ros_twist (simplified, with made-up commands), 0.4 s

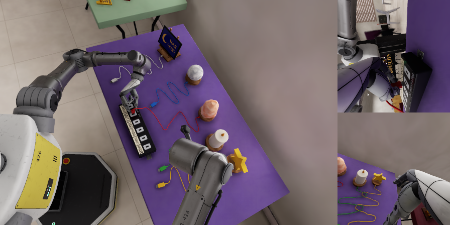R 674 25 334, 0 0 -100, 100 0 0, 104, tips 9 -10 133, 25 112 135, 7 113 135, -11 113 131. L 392 345 79, 32 -80 -50, 92 39 -4, 3, tips 16 -38 134, 17 -65 136, 7 -48 68, -11 -46 61. Camera 459 -104 1030, 11 42 -90, 99 0 12

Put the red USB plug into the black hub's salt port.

right_twist: {linear: {x: 0.000, y: 0.000, z: 0.000}, angular: {x: 0.00, y: 0.00, z: 0.00}}
right_gripper: {position: 0.104}
right_thumb: {thumb_x: 0.000, thumb_y: 0.000, thumb_z: 0.000}
right_index: {index_x: 0.000, index_y: 0.000, index_z: 0.000}
right_middle: {middle_x: 0.000, middle_y: 0.000, middle_z: 0.000}
right_ring: {ring_x: 0.000, ring_y: 0.000, ring_z: 0.000}
left_twist: {linear: {x: 0.001, y: -0.002, z: -0.021}, angular: {x: -0.03, y: 0.00, z: -0.02}}
left_gripper: {position: 0.000}
left_thumb: {thumb_x: 0.000, thumb_y: 0.000, thumb_z: 0.000}
left_index: {index_x: 0.000, index_y: 0.000, index_z: 0.000}
left_middle: {middle_x: 0.000, middle_y: 0.000, middle_z: 0.000}
left_ring: {ring_x: 0.000, ring_y: 0.000, ring_z: 0.000}
